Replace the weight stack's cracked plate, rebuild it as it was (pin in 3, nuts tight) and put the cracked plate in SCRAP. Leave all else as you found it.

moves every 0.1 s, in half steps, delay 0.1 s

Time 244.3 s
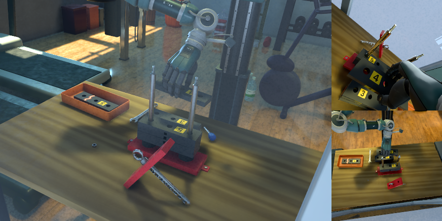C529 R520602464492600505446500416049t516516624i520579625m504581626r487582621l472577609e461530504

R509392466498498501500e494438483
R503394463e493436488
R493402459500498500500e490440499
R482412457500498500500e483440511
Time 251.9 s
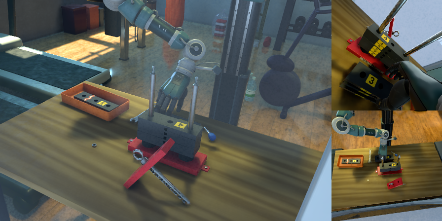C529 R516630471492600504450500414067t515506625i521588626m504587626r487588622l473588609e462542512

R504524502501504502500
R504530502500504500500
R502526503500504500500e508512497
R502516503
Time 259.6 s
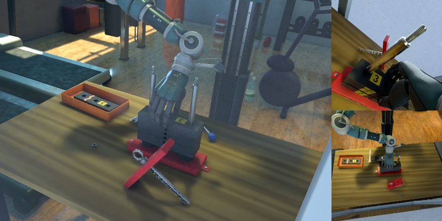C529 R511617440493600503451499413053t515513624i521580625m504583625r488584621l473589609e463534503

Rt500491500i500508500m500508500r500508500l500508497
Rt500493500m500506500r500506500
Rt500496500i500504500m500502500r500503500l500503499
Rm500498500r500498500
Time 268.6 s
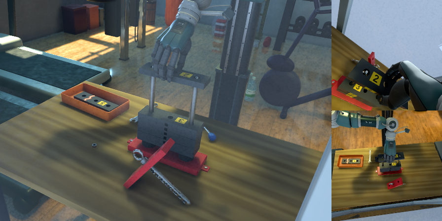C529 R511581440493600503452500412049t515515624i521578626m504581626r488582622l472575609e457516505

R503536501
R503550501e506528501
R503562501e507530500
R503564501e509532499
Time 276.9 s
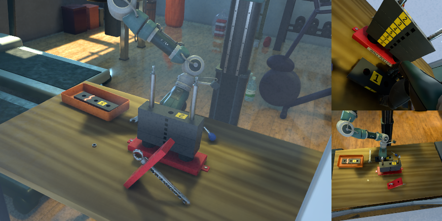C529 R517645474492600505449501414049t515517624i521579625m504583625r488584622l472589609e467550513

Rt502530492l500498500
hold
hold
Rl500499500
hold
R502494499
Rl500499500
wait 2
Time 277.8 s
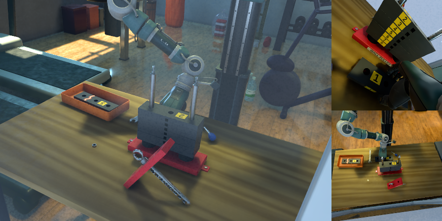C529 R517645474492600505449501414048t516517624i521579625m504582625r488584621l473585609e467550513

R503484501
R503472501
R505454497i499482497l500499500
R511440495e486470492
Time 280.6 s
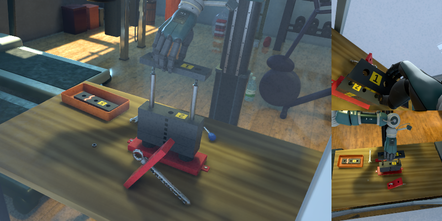C529 R511574440492600505450500414049t514517624i521578625m504582625r488584622l472581609e458513503

R504492502
hold
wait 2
R504500502498500497500
R504508502497502495500
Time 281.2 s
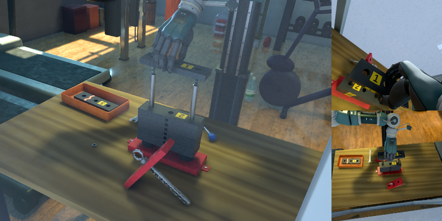C529 R511574440492600505450500414049t514517624i521578625m504582625r488584622l472581609e458513503

R502516503t502531492m501490499r500496500l500499500
R503516501497500499500e499508503
R506518501e501510502
R506518501e499510503
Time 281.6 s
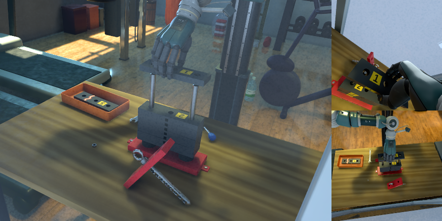C529 R511579440494600504449500414049t515517624i521578625m504582626r488584622l472580609e457515505

R503524501e503512501
R503532501e503516501
R504546502e506526501
R504558502e507530500
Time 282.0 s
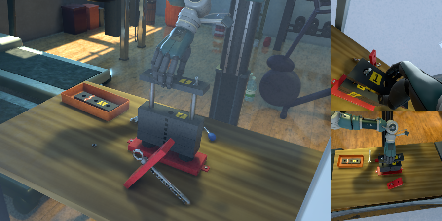C529 R511587440494600503449500414049t515517624i521578625m504582626r488584622l472580609e458519504

R503566501e509532499
R503564501e512532497
R504554502e510530501
R504540502e507524503
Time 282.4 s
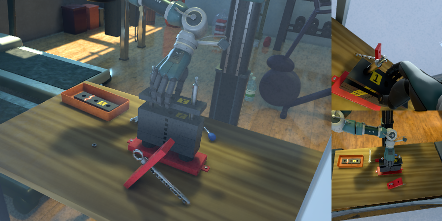C529 R511602440494600504449500414049t515516624i521579625m505582626r488584622l472580609e460526504

R503524501e506516501
R503514501e505506497
hold
hold
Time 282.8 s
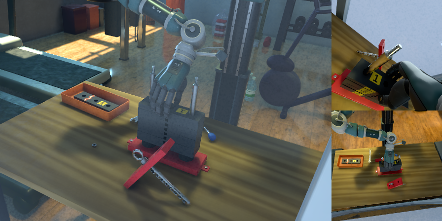C529 R511609440494600503449500414049t515517624i521579625m505582626r488584622l472580609e462531504

hold
R504502502t501516497i500491499m500495499r500498500
Rt499500500i500500501m500499500r500500501
Rt500499500i500501500m500501500r500501500l500501500
Rt500499500i500501500m500502500r500502500l500502500
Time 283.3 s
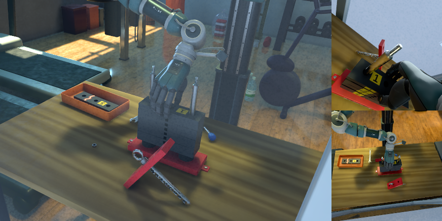C529 R511609440494600503449499414050t515516624i521579626m504583626r488584622l472580609e462531504

Rt500499500i500502500m500502500r500502499l500503500
Rt500498500i500502500m500503500r500503500l500504500
Rt500490500i500508500m500508500r500508500l500508500
Rt500492500m500505500r500506500
Ri500504500m500502500r500502500
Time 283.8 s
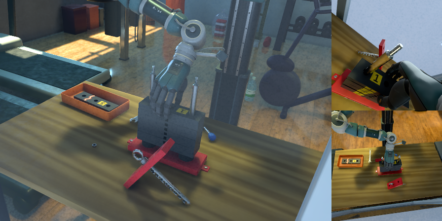C529 R512609440494600503449500414060t515511624i521584626m504588626r488589622l472586609e462531504

Rt500499500m500497500r500498500
R501490502i500499500r500496500
R503474501
R503452501
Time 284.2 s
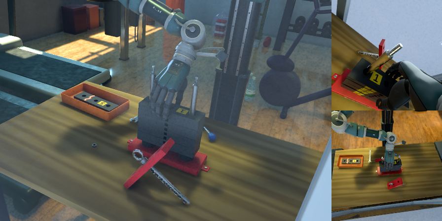C529 R511608440494600503449500414067t515506624i521588626m504588626r488590622l472590609e461530504

R503430501
R503416501e486452500
R503414501
R504428500
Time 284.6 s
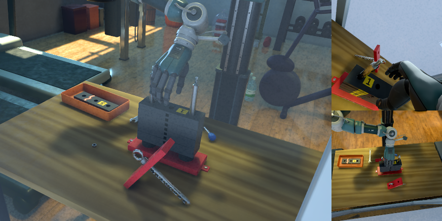C529 R511595440494600503449500414067t515506624i521588626m504588626r488588622l472590609e459524504

R503448501
R503470501
R503486501
hold
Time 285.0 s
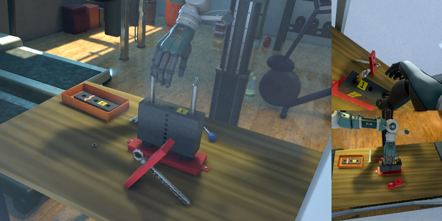C529 R511583440494600503449500414067t515506624i521588626m504588626r488588622l472590609e458518505

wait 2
Rt500498500i500502500m500501500r500498500
Rt500493500i501509500m500506500r500483496l501492502
Rt500487500i502511500m501512500r501460479l504469497
Rt500485499i503515499m502516500r502458459l507450476
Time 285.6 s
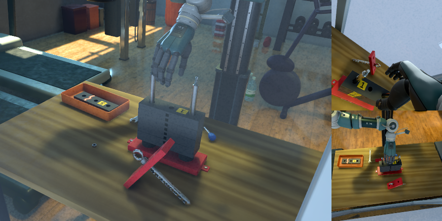C529 R511583440494600503449500414072t515504625i521591626m504589626r488583621l472588610e458518504

Rt501489498m502513499r502473451l505460454
Ri501506499r500491467l502484456
Rr501499486l500499476
Rt500499500r500500496l500501494
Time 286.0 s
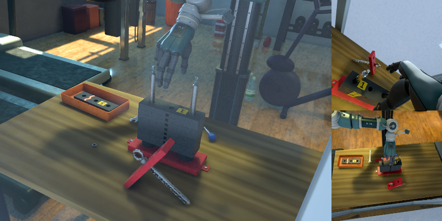C529 R511583440494600503449500414096t515488623i524606624m506606625r490540570l479537568e458518504

Rl501500498
hold
R502498499t500508501i500495501m500496500l500501498
R494496487498500497500t500512501i500489501m500491500
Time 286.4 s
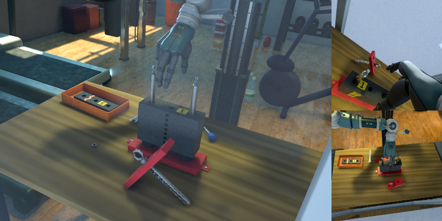C529 R511583440494600503449500414096t515488623i524606624m506606625r490540566l479538561e458518504

R483496473494500490500t500513501i500486500m500487500
R469508454487498480500t500510501i500488500m500487501e480502539
R459526438480494468500i500495500m500489500e478514552
R448546429473492453500i500496500m500495500e479538568
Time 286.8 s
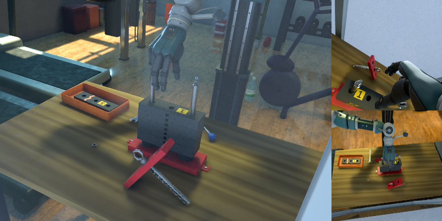C529 R507584432505600497450500413072t515503626i524590625m506592625r490540566l478539560e456518508

R442560426469492444500t500503498m500497500
R440564438469492444500t500501500i500495500m500496500
R449560452470494448500t500499499i500499500m500499500
R457560461474494450500t500501500
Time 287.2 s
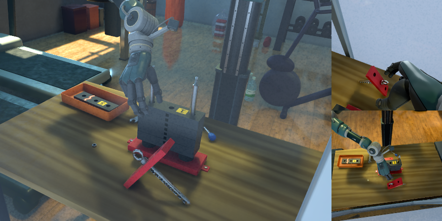C529 R496597417543588480456501410065t515505625i524585625m506586625r490540566l478539560e453526520

R465560467476496458500
R468552468480500468500i500501500e524468421
R472550475484500475500e533488420
R486554481488496477500e543524433
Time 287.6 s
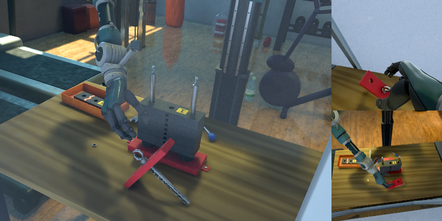C529 R489609410566569470459499409065t515506625i524586625m506587625r490540566l478539560e455525512

R503568482491496482500e552560451
R518572484494498487500e554580466
R520558487
R515534493
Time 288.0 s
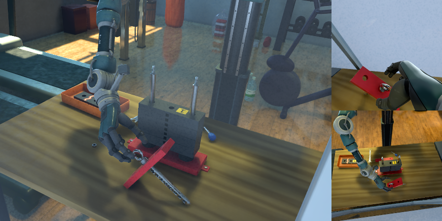C529 R491623406575558468461499408065t515507625i524587625m506587625r490540566l478539560e467537500

R508512497
hold
hold
R504500502500500500500
hold
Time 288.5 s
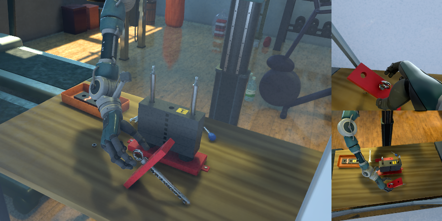C529 R491625405575558468461499408065t515507625i524587625m506587625r490540566l478539560e469539499

R506498501
R507500500
R512504497
R517510494
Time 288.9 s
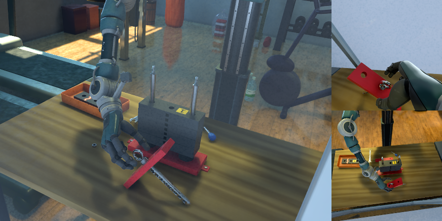C529 R492625405575558468461499408065t515507625i524587625m506587625r490540566l478539560e469539499

R522512493
R522512493502500499500
R522510493
R516508495
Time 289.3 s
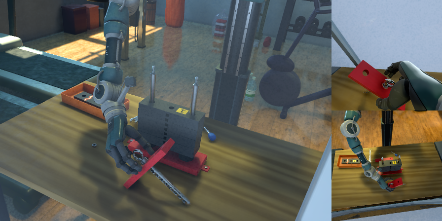C529 R495628404575558468461500408065t515507625i524587625m506587625r490540566l478539560e472542497

R509504499
hold
hold
hold
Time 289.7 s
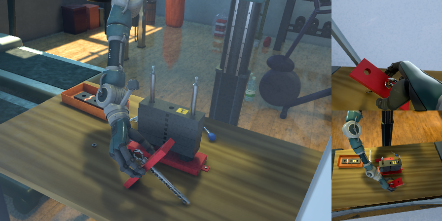C529 R497629403575558468461500408065t515507625i524587625m506587625r490540566l478539560e473543497

hold
Rt500504500i500495500m500496500
Ri500494500m500495500
Rt500504500i500494500m500495500
Rt500504500i500499500m500495500
Rt500504500m500495500
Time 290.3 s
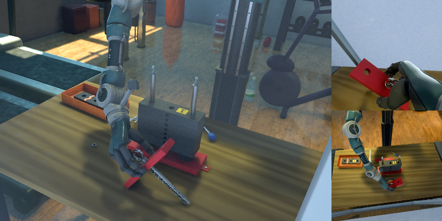C529 R497629403575558468461500408057t515510625i524582625m506583625r490540566l478539560e473543497

Rt500504500m500501500
Rt500499500m500499500
Rt500509499i499495500m500494499r500500499l501500499
Rt501521496i499488499m500487497r500500497l501500497
Rt502532493i499483498m499483496
Rt502530493r500500497l501500497
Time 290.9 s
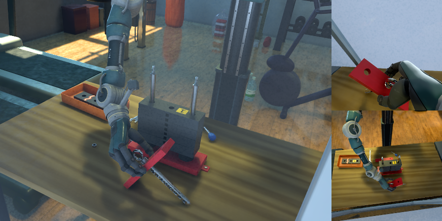C529 R497629403575558468461500408051t515515624i524581625m507581625r490540564l479539558e473543497

Rt502531492i499483497m499482495r500500497l501500497
hold
Rr500500497l500500498
Rt502531492l500500498
Rr500501497l500500498
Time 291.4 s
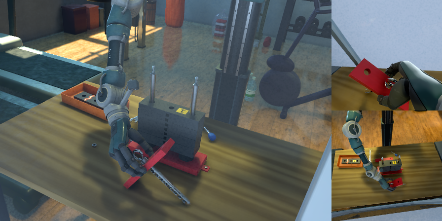C529 R497629403575558468461500408050t515515624i524580625m506580625r490540559l479539553e473543497

hold
R504494502r500501498l500501499
R504484502
R504472502501500502500
R504456507501502506500t504531492r500501499l500501499
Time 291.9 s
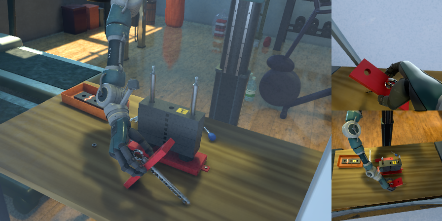C529 R497629403575558469461501408050t514515624i524580625m506580625r490541557l479540552e473542497

R505434511503502512500
R509408522507502519500t510532493r499501499l500501499
R516392530512502526500
R522386536514500529500t511532492m501482496r500501499
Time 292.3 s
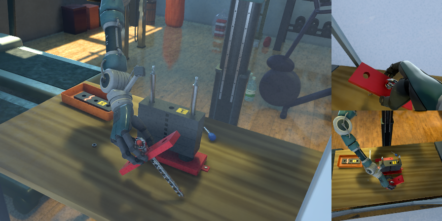C529 R497619405569566470459501409050t510515624i524579625m505580625r490542556l478541551e463534505

R523384537512500530500e467480556
R524380535512502530500e474460530
R525380532512502530500e477442512
R525384536513500528500e483436499
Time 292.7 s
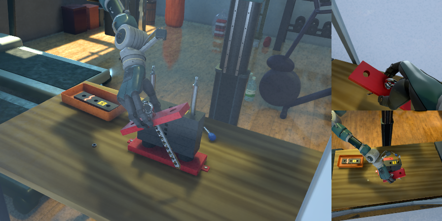C529 R499597413551583476457501410050t514514624i524579625m506579626r490543556l478541551e454531520

R524388539513500528500e487436494
R525390543514502529500e493436485
R530398547516502530500e498436478
R534410547516502530500e504442469
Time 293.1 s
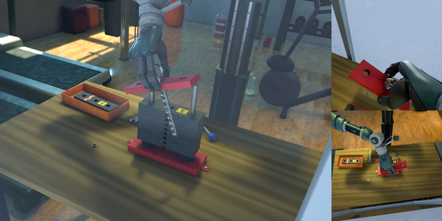C529 R502576422531594484455500411050t516514625i524579625m506579626r490543556l478541551e451518520

R536428546516502530500e508446464
R535452541515502528500e514458458
R532474536512502523500e514470463
R529492531509500518500
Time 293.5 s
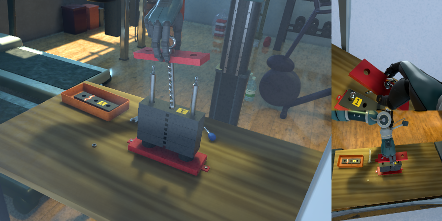C529 R507563432510599495453500412050t518514625i524579625m506578626r490543556l478541551e452508513

R523500526505500511500t501534491i497484497m499485495
R519508523503500505500
R512510519
R508502509
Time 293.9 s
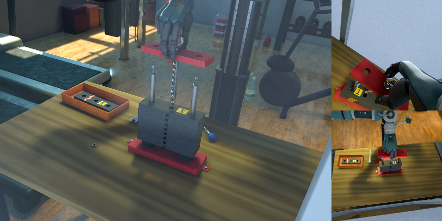C529 R511565438500600500453500412050t518514625i523579625m505578626r490543556l478541551e454507508

hold
R506490501t500533491m501485495
hold
hold
